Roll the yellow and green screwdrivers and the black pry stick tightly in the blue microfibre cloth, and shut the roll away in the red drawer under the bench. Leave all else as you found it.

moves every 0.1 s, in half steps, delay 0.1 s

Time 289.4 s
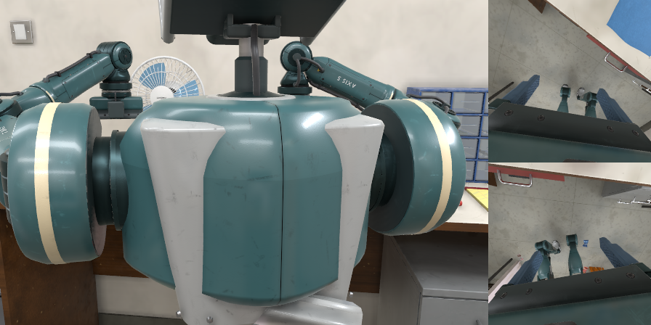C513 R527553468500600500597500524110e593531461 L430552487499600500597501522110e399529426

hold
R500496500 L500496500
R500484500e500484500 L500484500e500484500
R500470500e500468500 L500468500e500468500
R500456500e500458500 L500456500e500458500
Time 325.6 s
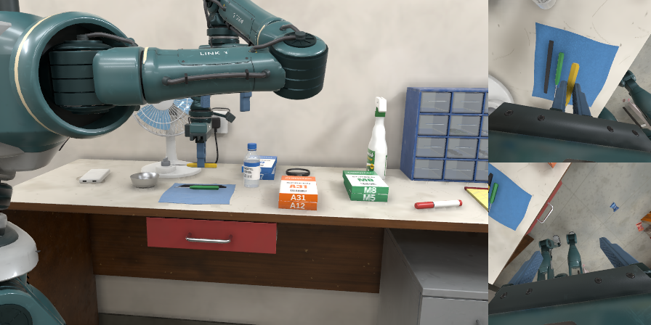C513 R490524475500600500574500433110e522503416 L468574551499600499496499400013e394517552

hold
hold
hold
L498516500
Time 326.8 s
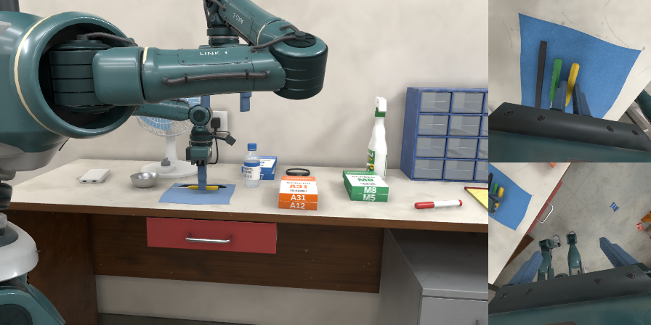C513 R490524475500600500574500433110e522503416 L469592551500600500497500400013e394525550

hold
hold
hold
hold
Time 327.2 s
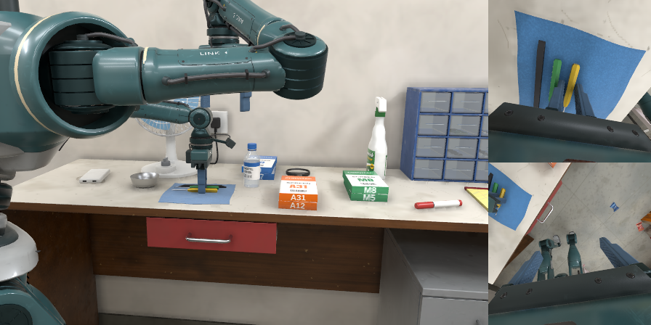C513 R490524475500600500574500433110e522503416 L469593551500600500497500400021e394526550

L500480500e497482505
L500460502
L497444514
L496440530
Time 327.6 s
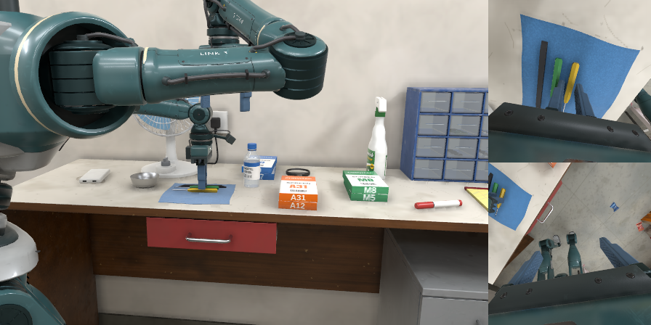C513 R490524475500600500574500433110e522503416 L469589552500600500497500400021e394523551

L493456560
L487480585
L487494587
L490500572
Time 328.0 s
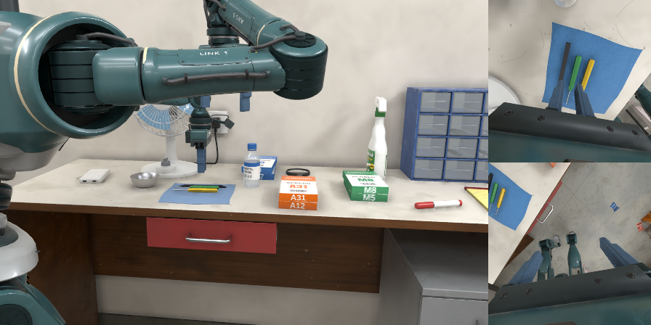C513 R490524475500600500574500433110e522503416 L467580564500600500497500400021e392519552

L495512542
L498522518
L499516504
L500506502
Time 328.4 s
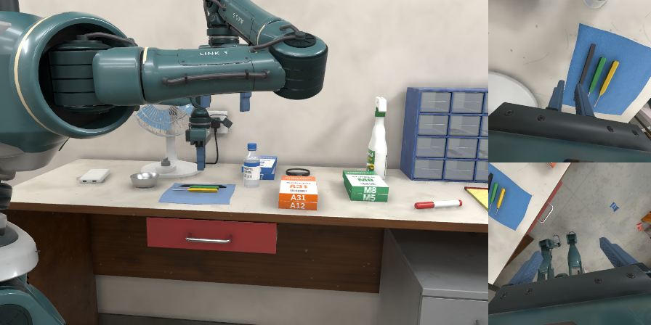C513 R490524475500600500574500433110e522503416 L466582574500600499497499400021e394520552

hold
hold
L496516499
L492530500
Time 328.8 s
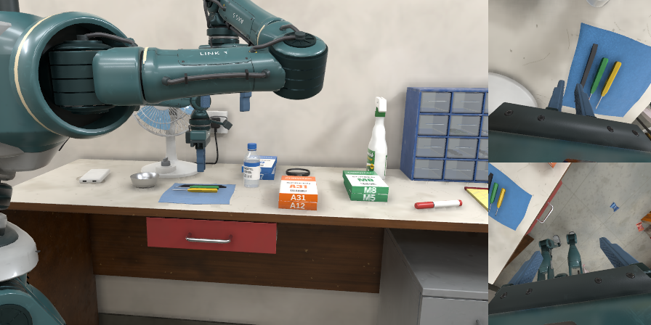C513 R490524475500600500574500433110e522503416 L465583574500600500497500400021e394520552

L492538500
L494536501
L495530497500498500500e498508500
L497522495
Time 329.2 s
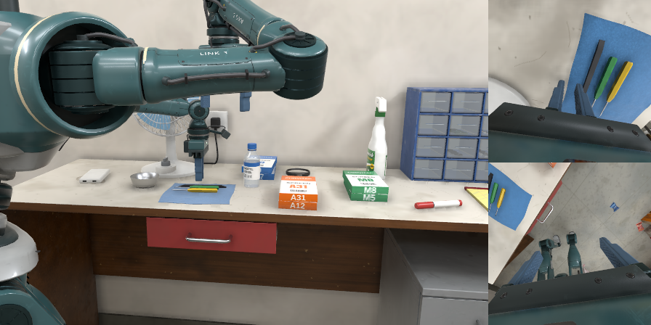C513 R490524475500600500574500433110e522503416 L464591574500600500497500400021e393524551

L500516498498500500500
L500514498
L500508500
hold
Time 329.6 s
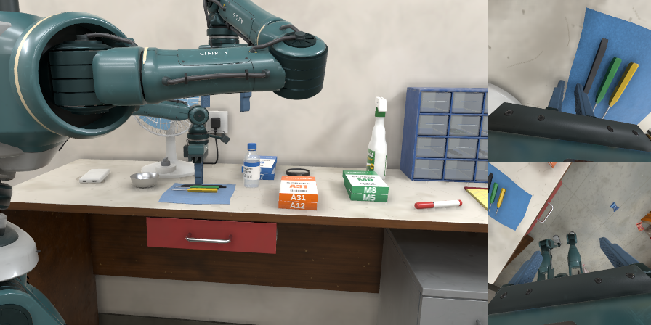C513 R490524475500600500574500433110e522503416 L464594574500600499497499400021e393525551

hold
L500506500500500500495
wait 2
L500506500502500500495
hold
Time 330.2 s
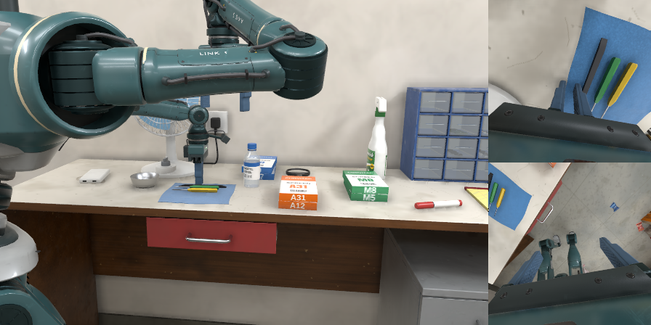C513 R490524475500600500574500433110e522503416 L464594574500600499497499400016e393525551

L498506500500500500497
hold
L498506500500500502497
hold
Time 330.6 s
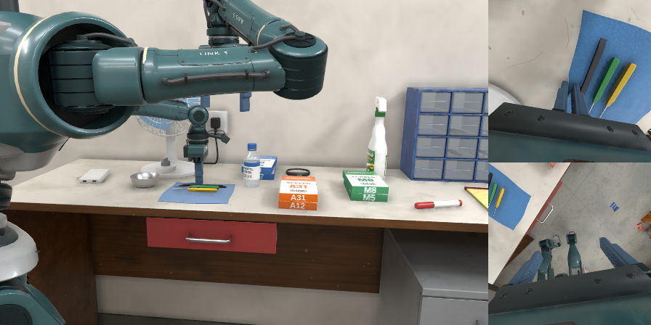C513 R490524475500600500574500433110e522503416 L464594574501600499497499400009e393525551

L500506502500500500497
hold
hold
L498506500500498502505
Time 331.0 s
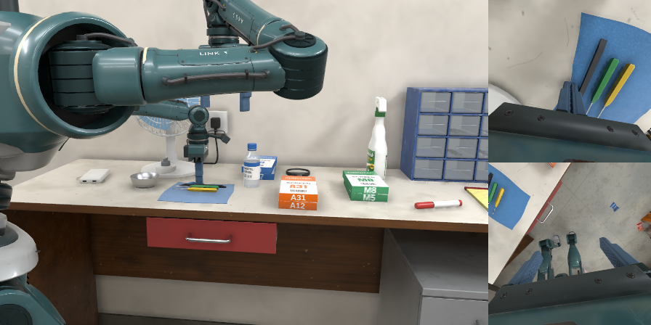C513 R490524475500600500574500433110e522503416 L464594574501600499497499400002e393525551

hold
L498506500500500500500
hold
hold
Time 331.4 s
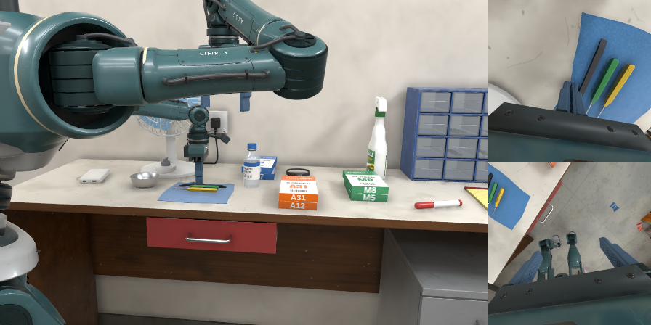C513 R490524475500600500574500433110e522503416 L464594574500600499497499400002e393525551

hold
hold
L498492491504500501500
L498478481508500502500
L497470475514500501500
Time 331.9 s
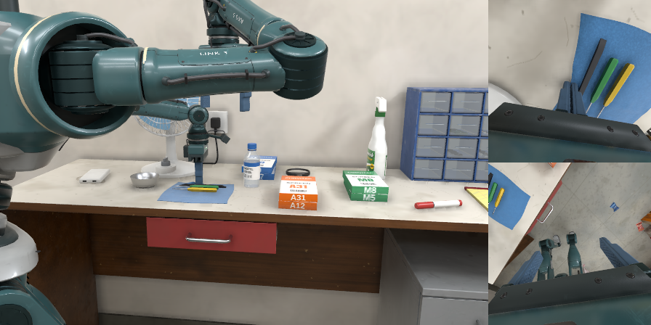C513 R490524475500600500574500433110e522503416 L464593573500600500497500400002e392525551

L499472469518500500500
L500480463523500499500
L498488461525500499500
L499492459527500500500
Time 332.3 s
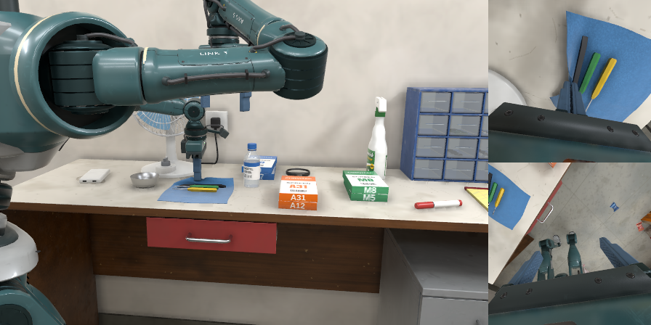C513 R490524475500600500574500433110e522503416 L463588567500599511497511401002e389521554

L499496459527500500500
L499500459525500499500e515492495
L499502457523500499500e518492494
L499502457520500500500
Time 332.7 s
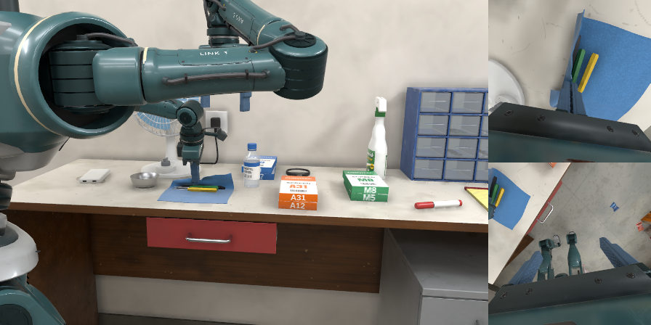C513 R490524475500600500574500433110e522503416 L463587557501594533498533406002e390520553

L499502459520500500500
L498504461518500500500
L498506461516500500500
L500506463516500501500
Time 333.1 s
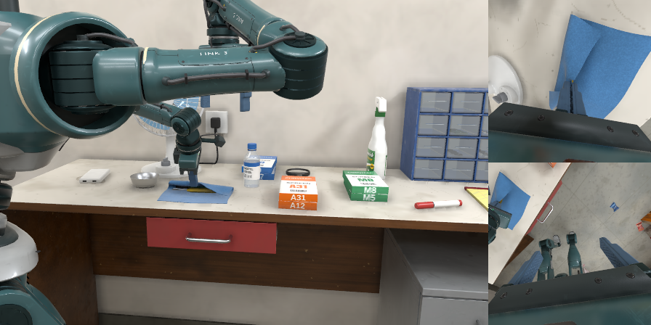C513 R490524475500600500574500433110e522503416 L463587548502588547498547412002e395520551

L499504467514500501511
L500502482508500500500
L499500494
hold
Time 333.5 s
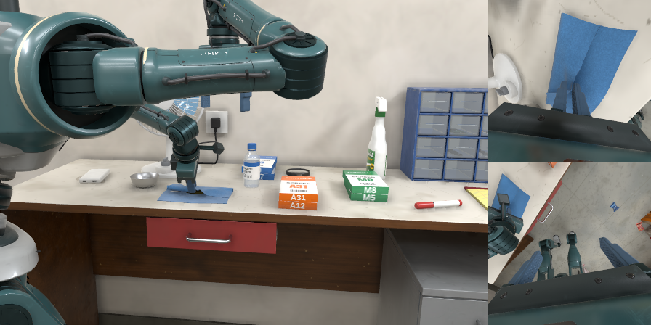C513 R490524475500600500574500433110e522503416 L463588542502583556498556417013e399521548

L500498500498500500540
L501482494490500500540
L502468492477500501536
L504472509465500502500
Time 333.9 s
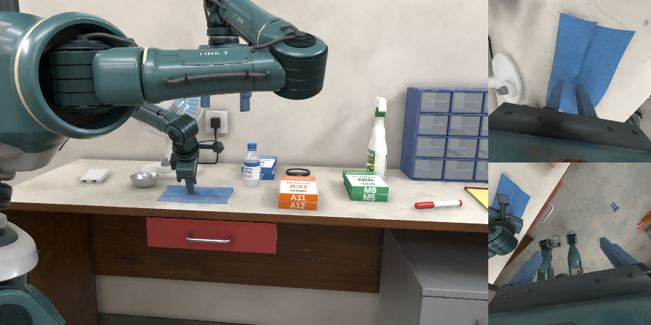C513 R490524475500600500574500433110e522503416 L463586541502585553498553415031e399521549

L508486528454500502500
L508496539451500501500
L509498541451500499500
L509498535459500499500
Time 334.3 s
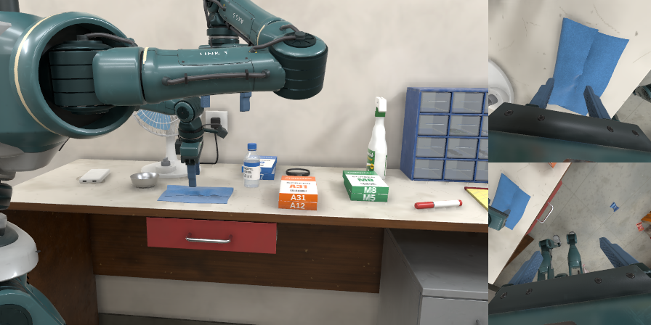C513 R490524475500600500574500433110e522503416 L464582545500596529497529404058e392520553

L507498526467500499500
L503500515482500500500
hold
hold
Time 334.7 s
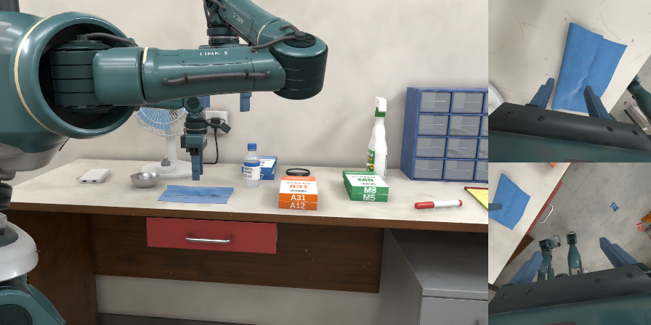C513 R490524475500600500574500433110e522503416 L466582551501600499497499400058e390521553

hold
L500516502
L499532504
L500538502e503510497
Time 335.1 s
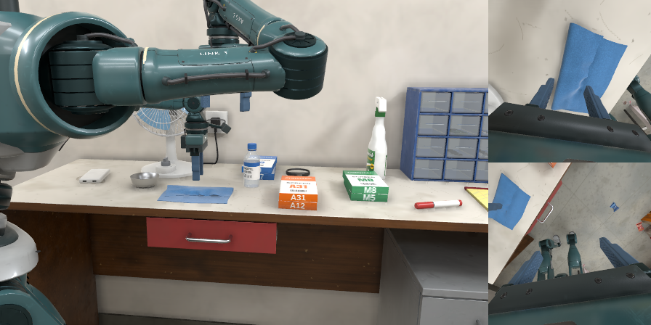C513 R490524475500600500574500433110e522503416 L466583552500600500497500400058e390522553

L502534502
L502530502
L500526500
L500516498
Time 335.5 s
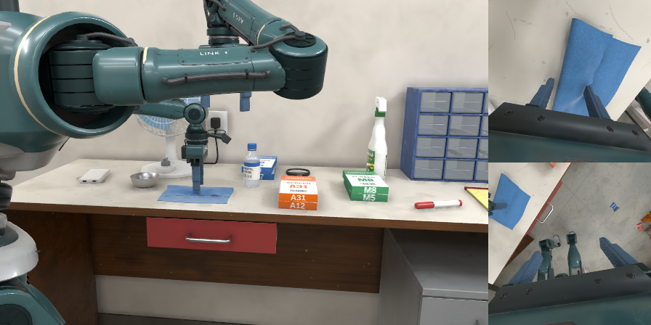C513 R490524475500600500574500433110e522503416 L466591552500600500497500400058e391525552

hold
L500500500
L500498500500500500497
hold
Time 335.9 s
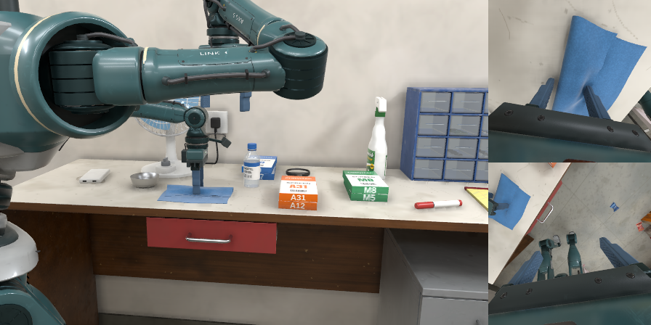C513 R490524475500600500574500433110e522503416 L466593552500600500497500400058e391526552

L500500500500500500497
hold
L500500500500500500497
hold
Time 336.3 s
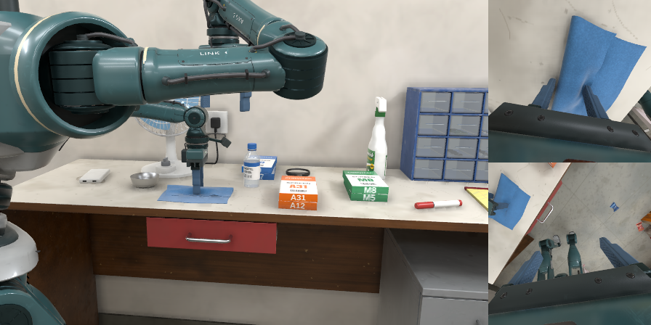C513 R490524475500600500574500433110e522503416 L466593552500600500497500400053e391526552

L500500500500500500497
hold
L500500500500500500497
hold
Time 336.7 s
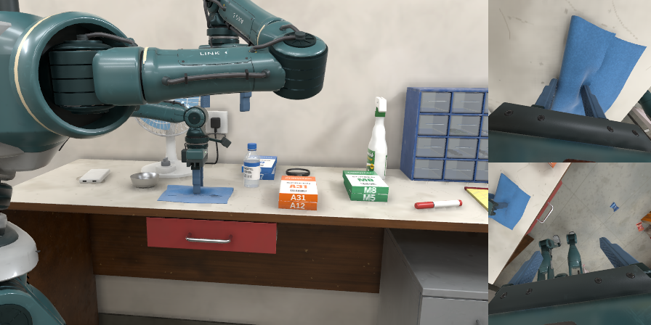C513 R490524475500600500574500433110e522503416 L466593552500600500497500400047e391526552

L500500500500500500497
hold
L500500500500500500497
hold
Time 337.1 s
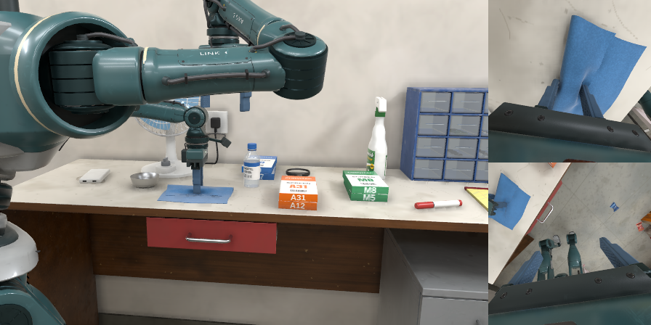C513 R490524475500600500574500433110e522503416 L466593552500600500497500400041e391526552

L500500500500500500497
hold
L500500500500500500497
hold
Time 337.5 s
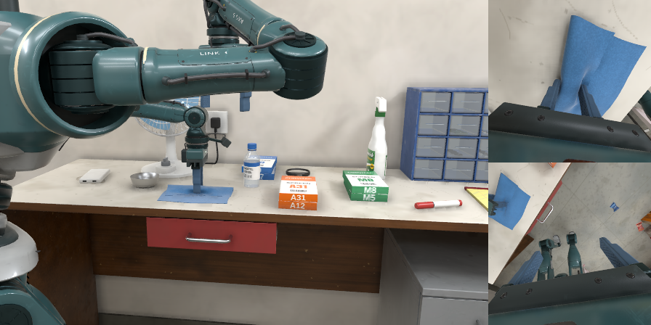C513 R490524475500600500574500433110e522503416 L466593552500600500497500400036e391526552

hold
hold
hold
hold
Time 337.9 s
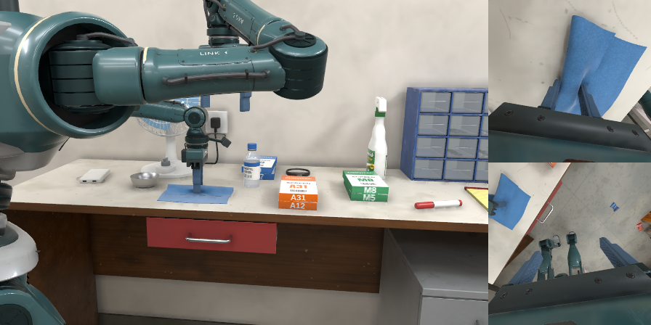C513 R490524475500600500574500433110e522503416 L466593552500600500497500400035e391526552

hold
hold
hold
hold
hold
